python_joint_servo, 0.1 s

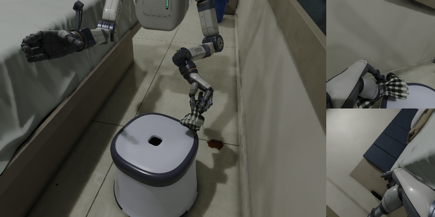R joints 46 0 -10 64 -59 -8 153, 720 -103 662, 75 63 22, 60 -78 19, 96, tips 15 -12 123, 21 106 124, 4 106 125, -13 107 122, -28 104 102. L joints 11 22 -25 101 149 78 -56, 521 260 363, 71 -3 -70, -13 -99 -9, 4, tips 17 -34 125, 25 -52 126, 9 -55 124, -10 -42 56, -22 -42 51. Torso joints 91. Camera 1184 274 901, -75 -17 -64, -22 97 1
right.servo_j([0.803, 0.008, -0.179, 1.123, -1.024, -0.134, 2.677])
right.gripper.move(0.096)
right.move_thumb(0.015, -0.012, 0.123)
right.move_index(0.021, 0.106, 0.124)
right.move_middle(0.004, 0.106, 0.125)
right.move_ring(-0.013, 0.107, 0.122)
right.move_little(-0.028, 0.104, 0.102)
left.servo_j([0.190, 0.380, -0.431, 1.771, 2.606, 1.368, -0.976])
left.gripper.move(0.004)
left.move_thumb(0.017, -0.034, 0.125)
left.move_index(0.025, -0.052, 0.126)
left.move_middle(0.009, -0.055, 0.124)
left.move_ring(-0.010, -0.042, 0.056)
left.move_little(-0.022, -0.042, 0.051)
torso.move(0.091)

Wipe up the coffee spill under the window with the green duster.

left.servo_j([0.017, 0.491, -0.360, 1.947, 2.645, 1.358, -0.964])
left.gripper.move(0.000)
left.move_thumb(0.020, -0.072, 0.105)
left.move_index(0.017, -0.030, 0.115)
left.move_middle(0.005, -0.041, 0.116)
left.move_ring(-0.010, -0.043, 0.056)
left.move_little(-0.021, -0.041, 0.052)
